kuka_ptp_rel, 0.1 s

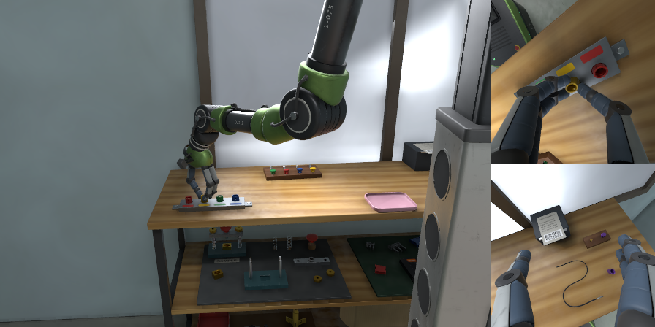R joints 2 -3 106 43 -64 70, 606 -174 203, 71 -6 -71, -9 -100 0, 126, tips 0 -75 146, 12 74 147, -12 74 147. L joints 52 9 77 -10 -53 -164, 357 607 36, -7 -9 -99, 41 90 -11, 9, tips 0 14 145, 12 -12 147, -12 -12 147. Torso joints 736. Base. Camera -615 285 494, 92 18 -34, 18 -98 -3

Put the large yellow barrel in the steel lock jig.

L: GRIP(0.0)
